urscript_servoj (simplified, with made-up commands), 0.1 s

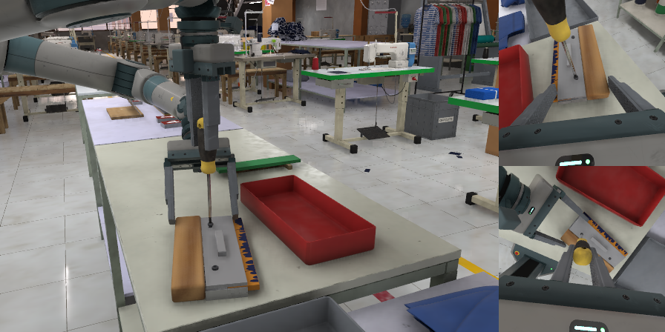R joints 104 46 -96 112 -80 91 -136, 553 -236 192, -1 -1 -100, 36 -93 0, 31. L joints 73 14 -91 89 -77 42 -41, 551 -202 36, -15 -75 -64, -98 20 -1, 111. Torso joints 707. Base. Camera 384 -969 389, 31 90 -31, 94 -33 -2
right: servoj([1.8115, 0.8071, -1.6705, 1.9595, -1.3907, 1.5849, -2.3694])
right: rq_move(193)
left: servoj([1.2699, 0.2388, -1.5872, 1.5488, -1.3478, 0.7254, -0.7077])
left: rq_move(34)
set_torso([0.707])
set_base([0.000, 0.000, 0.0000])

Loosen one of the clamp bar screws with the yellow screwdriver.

right: servoj([1.8053, 0.8126, -1.6699, 1.9613, -1.3948, 1.5745, -2.3730])
right: rq_move(255)
left: servoj([1.2696, 0.2381, -1.5864, 1.5476, -1.3461, 0.7267, -0.7089])
left: rq_move(42)
